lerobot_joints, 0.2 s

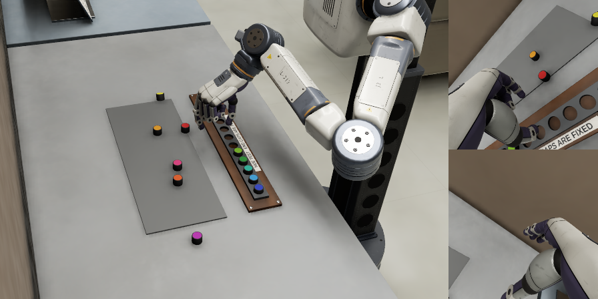R joints 99 26 -68 87 -116 97 -126, 626 -94 336, 0 0 -100, 100 0 0, 96, tips 15 -12 123, 21 106 124, 4 106 125, -13 107 122, -28 104 102. L joints 50 44 -63 133 31 -99 66, 453 149 55, -1 9 -100, -100 5 1, 32, tips 15 -14 124, 15 -80 125, 6 -43 73, -10 -40 65, -21 -39 58. Torso joints 688. Camera 842 1191 887, -29 -72 -63, -94 33 5
{"right_j1.pos": 99.1, "right_j2.pos": 25.8, "right_j3.pos": -67.7, "right_j4.pos": 86.5, "right_j5.pos": -115.7, "right_j6.pos": 97.0, "right_j7.pos": -125.9, "right_grip.pos": 100, "right_thumb_x.pos": 14.9, "right_thumb_y.pos": -12.0, "right_thumb_z.pos": 123.1, "right_index_x.pos": 21.1, "right_index_y.pos": 105.6, "right_index_z.pos": 124.2, "right_middle_x.pos": 3.9, "right_middle_y.pos": 106.3, "right_middle_z.pos": 125.3, "right_ring_x.pos": -12.6, "right_ring_y.pos": 106.7, "right_ring_z.pos": 121.6, "right_little_x.pos": -28.1, "right_little_y.pos": 104.4, "right_little_z.pos": 102.2, "left_j1.pos": 49.7, "left_j2.pos": 44.4, "left_j3.pos": -62.6, "left_j4.pos": 133.1, "left_j5.pos": 30.6, "left_j6.pos": -98.7, "left_j7.pos": 65.7, "left_grip.pos": 34, "left_thumb_x.pos": 14.9, "left_thumb_y.pos": -14.1, "left_thumb_z.pos": 123.9, "left_index_x.pos": 15.5, "left_index_y.pos": -79.6, "left_index_z.pos": 125.4, "left_middle_x.pos": 6.4, "left_middle_y.pos": -43.5, "left_middle_z.pos": 73.1, "left_ring_x.pos": -10.0, "left_ring_y.pos": -40.3, "left_ring_z.pos": 64.8, "left_little_x.pos": -21.3, "left_little_y.pos": -39.3, "left_little_z.pos": 58.3, "t1.pos": 688.4}

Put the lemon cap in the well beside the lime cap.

{"right_j1.pos": 99.0, "right_j2.pos": 25.9, "right_j3.pos": -67.7, "right_j4.pos": 86.6, "right_j5.pos": -115.7, "right_j6.pos": 97.0, "right_j7.pos": -125.8, "right_grip.pos": 100, "right_thumb_x.pos": 14.9, "right_thumb_y.pos": -12.0, "right_thumb_z.pos": 123.1, "right_index_x.pos": 21.1, "right_index_y.pos": 105.6, "right_index_z.pos": 124.3, "right_middle_x.pos": 3.9, "right_middle_y.pos": 106.3, "right_middle_z.pos": 125.3, "right_ring_x.pos": -12.6, "right_ring_y.pos": 106.7, "right_ring_z.pos": 121.6, "right_little_x.pos": -28.1, "right_little_y.pos": 104.4, "right_little_z.pos": 102.2, "left_j1.pos": 54.8, "left_j2.pos": 31.4, "left_j3.pos": -67.4, "left_j4.pos": 124.8, "left_j5.pos": 27.8, "left_j6.pos": -105.1, "left_j7.pos": 64.2, "left_grip.pos": 33, "left_thumb_x.pos": 15.0, "left_thumb_y.pos": -14.2, "left_thumb_z.pos": 124.0, "left_index_x.pos": 15.5, "left_index_y.pos": -79.7, "left_index_z.pos": 125.4, "left_middle_x.pos": 6.7, "left_middle_y.pos": -43.8, "left_middle_z.pos": 73.4, "left_ring_x.pos": -9.9, "left_ring_y.pos": -41.0, "left_ring_z.pos": 65.3, "left_little_x.pos": -21.3, "left_little_y.pos": -39.2, "left_little_z.pos": 59.9, "t1.pos": 689.0}
